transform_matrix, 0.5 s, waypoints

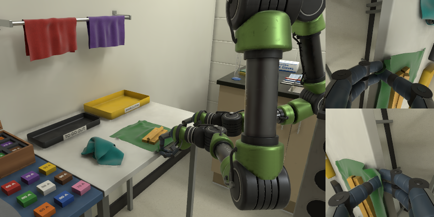R 420 -110 11, 70 0 -71, -71 14 -69, 0, tips 0 -4 142, 12 6 145, -12 7 145. L 419 54 11, 70 0 -72, 72 7 70, 0, tips 0 5 141, 12 -4 143, -12 -6 145. Base. Camera -88 822 549, 52 -77 -37, -83 -56 2
right matrix: -0.103 -0.707 0.700 0.420 -0.990 0.143 -0.002 -0.110 -0.099 -0.693 -0.714 0.011; gripper: 0.000; thumb: 0.000 -0.004 0.142; index: 0.012 0.006 0.145; middle: -0.012 0.007 0.145
left matrix: -0.048 0.715 0.697 0.419 0.998 0.069 -0.002 0.054 -0.049 0.696 -0.717 0.011; gripper: 0.000; thumb: 0.000 0.005 0.141; index: 0.012 -0.004 0.143; middle: -0.012 -0.006 0.145
base: 0.000 0.000 0.000

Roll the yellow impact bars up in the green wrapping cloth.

right matrix: -0.118 -0.804 0.583 0.441 -0.990 0.142 -0.005 -0.111 -0.078 -0.578 -0.812 0.046; thumb: 0.000 0.013 0.132; index: 0.012 -0.009 0.137; middle: -0.012 -0.008 0.138
left matrix: -0.055 0.812 0.581 0.439 0.998 0.069 -0.003 0.055 -0.043 0.580 -0.814 0.046; thumb: 0.000 -0.015 0.129; index: 0.012 0.011 0.135; middle: -0.012 0.013 0.135
